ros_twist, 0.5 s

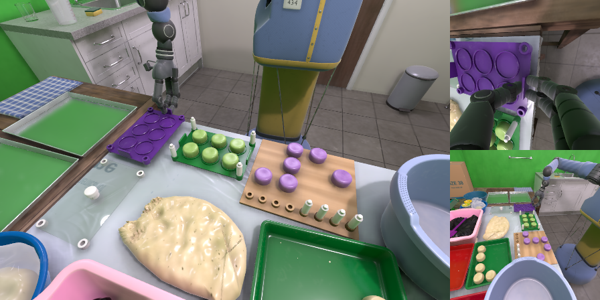R 531 -457 56, 33 -4 -94, -94 10 -34, 2, tips 0 -13 176, 15 11 177, -15 11 177. Camera 1119 -44 520, -66 -20 -72, -27 96 -2

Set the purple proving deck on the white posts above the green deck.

twist: {linear: {x: 0.023, y: 0.131, z: 0.119}, angular: {x: 0.01, y: 0.00, z: -0.61}}
gripper: {position: 0.000}
thumb: {thumb_x: 0.000, thumb_y: 0.000, thumb_z: 0.000}
index: {index_x: 0.000, index_y: 0.000, index_z: 0.000}
middle: {middle_x: 0.000, middle_y: 0.000, middle_z: 0.000}
